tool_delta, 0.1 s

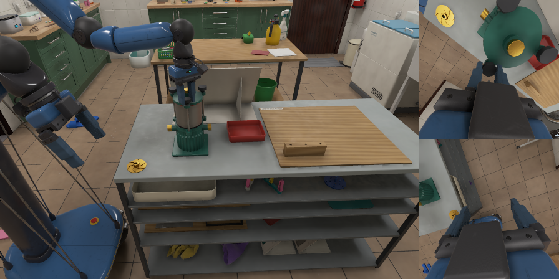R -281 355 457, 43 90 -5, -11 0 -99, 94. L -85 419 811, 0 100 0, 83 0 56, 30. Base. Camera 682, -1 59 80, 100 1 0

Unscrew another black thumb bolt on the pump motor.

R500499500 L501501500500500457470 B500500500
